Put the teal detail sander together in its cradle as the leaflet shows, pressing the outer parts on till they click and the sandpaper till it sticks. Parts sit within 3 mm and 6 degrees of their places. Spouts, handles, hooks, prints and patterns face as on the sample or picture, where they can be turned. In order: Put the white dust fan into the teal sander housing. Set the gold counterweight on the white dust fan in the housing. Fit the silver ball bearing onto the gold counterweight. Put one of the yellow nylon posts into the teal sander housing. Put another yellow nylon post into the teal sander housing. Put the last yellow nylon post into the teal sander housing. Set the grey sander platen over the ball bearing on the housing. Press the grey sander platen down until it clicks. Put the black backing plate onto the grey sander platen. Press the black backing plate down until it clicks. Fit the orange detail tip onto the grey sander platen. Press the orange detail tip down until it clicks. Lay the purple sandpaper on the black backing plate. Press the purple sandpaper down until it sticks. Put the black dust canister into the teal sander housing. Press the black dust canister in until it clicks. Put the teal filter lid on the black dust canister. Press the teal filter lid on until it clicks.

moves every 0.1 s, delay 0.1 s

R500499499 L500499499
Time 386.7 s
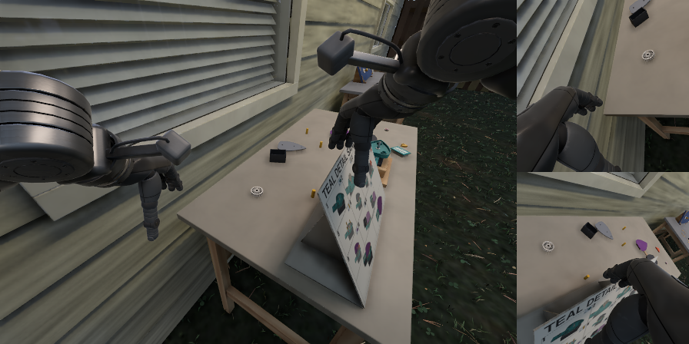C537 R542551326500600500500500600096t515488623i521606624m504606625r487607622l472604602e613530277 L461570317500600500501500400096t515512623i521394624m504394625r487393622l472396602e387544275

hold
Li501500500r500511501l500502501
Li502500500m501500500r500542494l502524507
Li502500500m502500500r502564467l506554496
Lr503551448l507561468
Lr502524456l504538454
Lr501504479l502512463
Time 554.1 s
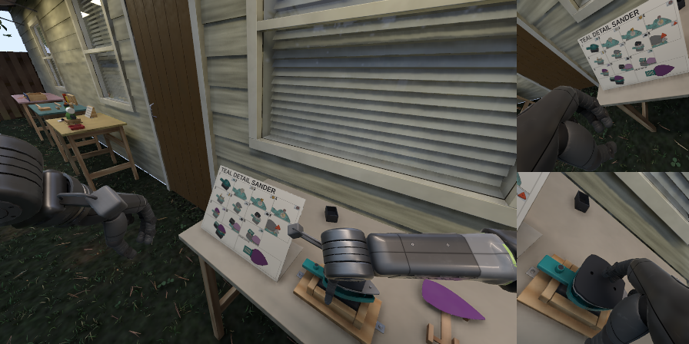C528 R552618329500600500565500576096t515488623i524606624m506606625r490541566l479540560e612562294 L448576319500600500483500401019t515470624i524437625m507436625r490459566l479461560e374553265

R500504499
R500508499
R499511499
R500511499
R500511498
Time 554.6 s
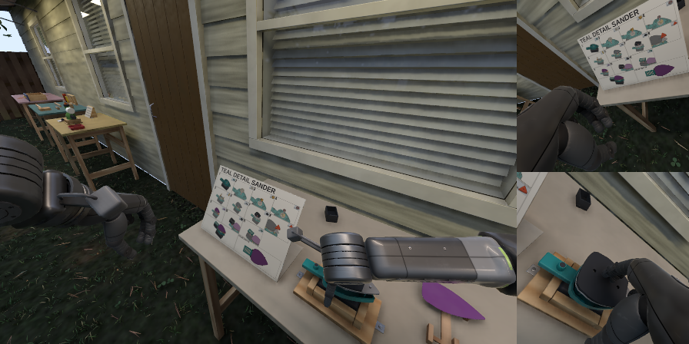C528 R552621329500600500565500576096t515488623i524606624m506606625r490541566l479540560e612564294 L448576319500600500483500401019t515470624i524437625m507436625r490459566l479461560e374553265

R500514497m501500501
R500518498m501499502
R501520499m501497503
R501519499m501496504
R502516500495499504500m501495505
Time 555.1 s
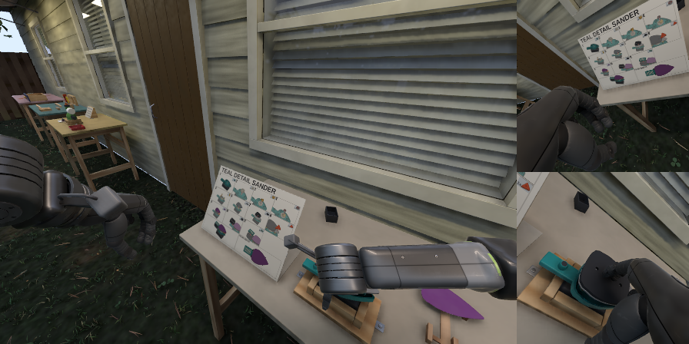C528 R552623330504600505566494575096t515488623i524607624m506610622r490541566l479540560e611566297 L448576319500600500483501401019t515470624i524437625m507436625r490459566l479461560e374553267

R503508501m501494505
R504499502i500498501m502493505
R504491502i500499500e507489494
R502485501m502495503e507483495
R500487499m500499500e503486497
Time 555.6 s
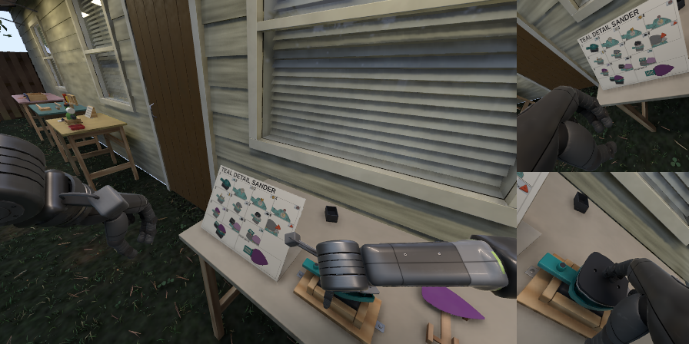C528 R552621329503600502565496576096t515488623i524605624m507605627r490541566l479540560e611564295 L448576319500600500483500401019t515470624i524437625m507436625r490459566l479461560e374553266

R500492498i500501500m499502498
Rm499503497
hold
hold
Rm500499500
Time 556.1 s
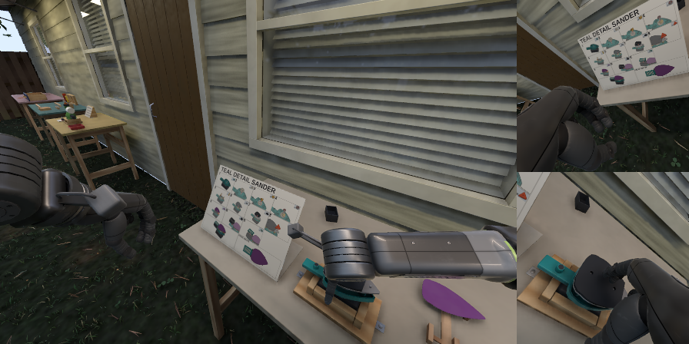C528 R552617329500600500565500576096t515488623i524606624m506606625r490541566l479540560e612560294 L448576319500600500483500401019t515470624i524437625m507436625r490459566l479461560e374553266

Ri497500500m499485500
Ri494500500m498453485
Ri493500500m499445465
Ri494500500m501458453
Rm502482464
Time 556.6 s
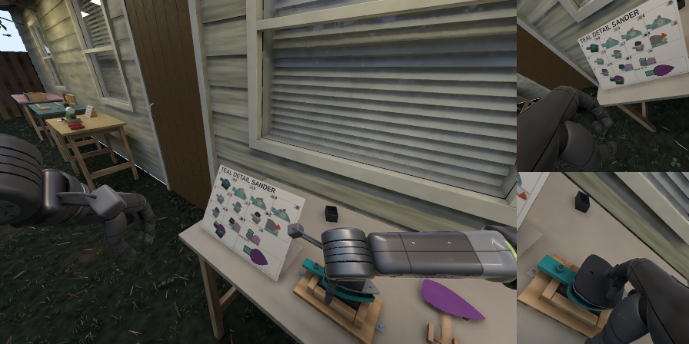C528 R552618329500600500565500576081t515488623i518606624m505561611r490541566l479540560e612560294 L448576319500600500483500401019t515470624i524437625m507436625r490459566l479461560e374553265

Ri499500500
hold
hold
hold
R505492507500496500500t500505501i500495501
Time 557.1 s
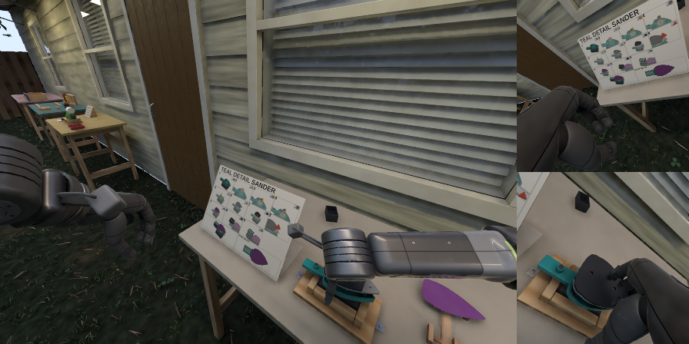C528 R552618329500600500565500576072t515488623i515606624m507543575r490541566l479540560e612560294 L448576319500600500483500401019t515470624i524437625m507436625r490459566l479461560e374553265

R513484513500491500500t500511502i500490502
R529481512501487500500t500512501i500489501
R544484505501483500500t500511499i500487495
R554489497501481500500t500510494i500488491
R557493491501481500500t500511487i500488484
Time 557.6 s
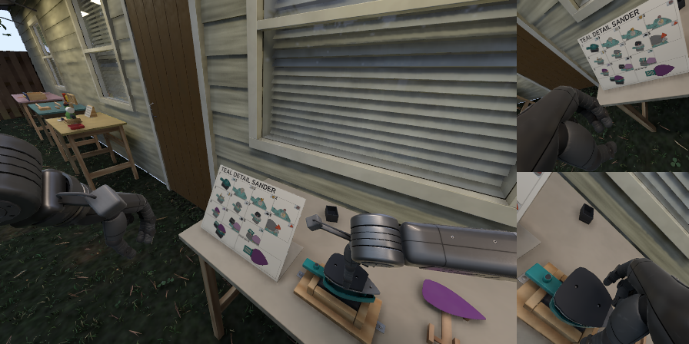C528 R563611333500600500551499586051t515501624i515591625m507543575r490541566l479540560e624558282 L448576319500600500483500401019t515470624i524437625m507436625r490459566l479461560e374553265

R557498487501481500500t501511484i501491487
R556501485501481500500t500505491i500497493
R556504483501481499500t500505493i500498497
R556506481501481499500t500503499i500498500m500500499r500500499
R555508481501481500500t500501498i500499499r500499500
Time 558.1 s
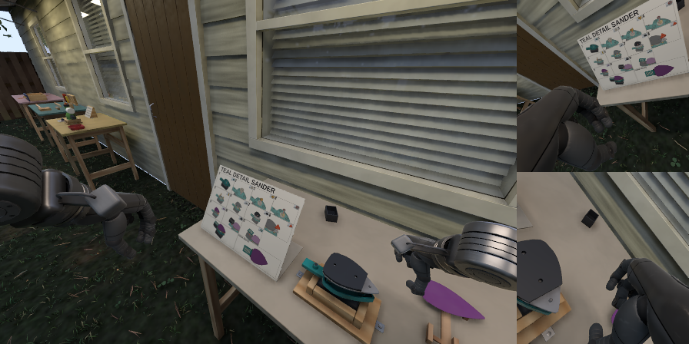C528 R591611327500600502519498598031t516515609i516578608m507543575r490541566l479540560e640563243 L447576319500600500483500401019t515470624i524437625m507436625r490459566l479461560e373553266

R554510480500480500500t500502499i500498499e499507443
R554513479500480500500t500500499i500500499e496507452
R551514480501481500500m500500501e495508463
R551516479501481499500e494506472
R549518478501480499500e495506481
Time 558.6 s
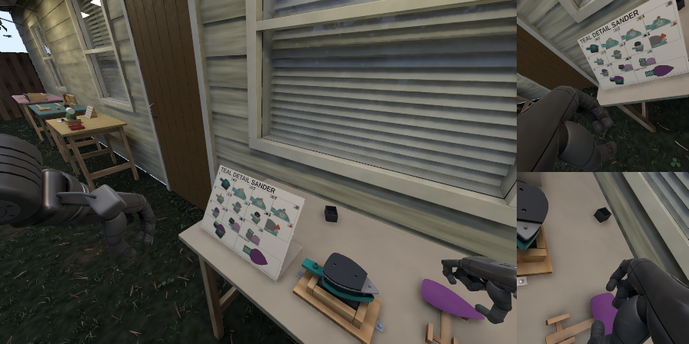C528 R619617317499600503485497599028t516517607i516576607m507543574r490540566l479540560e639567216 L447576319500600500483500401019t515470624i524437625m507436625r490459566l479461560e373553266

R549520477501480500500e497506489
R547522477501480500500e498507497
R545525477500480499500e500507504
R544527477500480499500
R542530476500480500500
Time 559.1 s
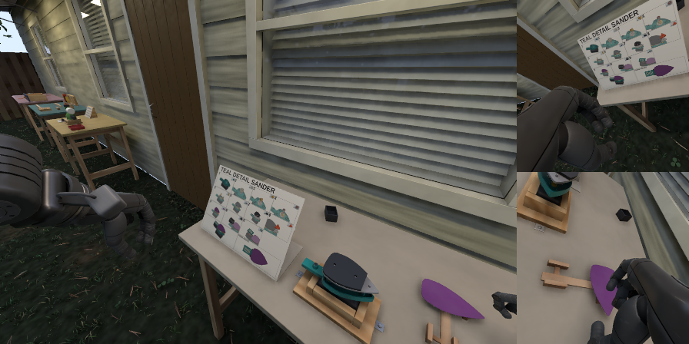C528 R645628305497600504453496588028t516517607i516577607m507543575r490540566l479540560e637570211 L447576319500600500483500401019t515470624i524437625m507436625r490459566l479461560e373553266

R541532475501480500500
R537534476501481500500
R534535477500482500500
R526530483500486499500
R517521490500491498500
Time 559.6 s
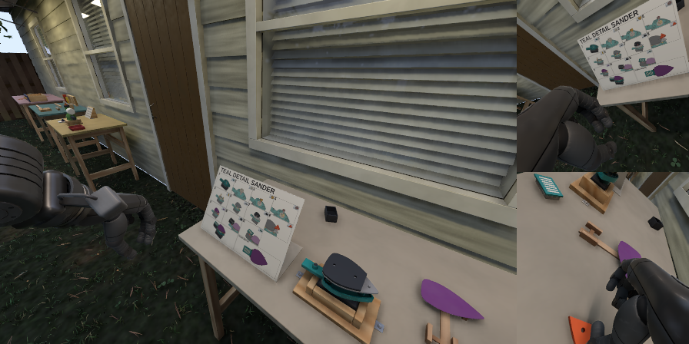C528 R665646292494600503426494567028t516517607i516577607m507543575r490540566l479540560e640570225 L447576319500600500483500401019t515470624i524437625m507436625r490459566l479461560e373553266

R508512494500495498500
hold
hold
R499499500500500500500
hold
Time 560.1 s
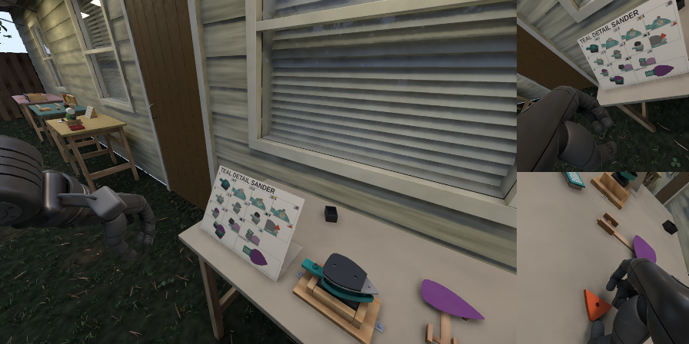C528 R669652288496600503420495560028t516517607i516577607m507543575r490540566l479540560e640567236 L447576319500600500483500401019t515470624i524437625m507436625r490459566l479461560e373553266

R499499501
hold
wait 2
R498499501
hold
hold
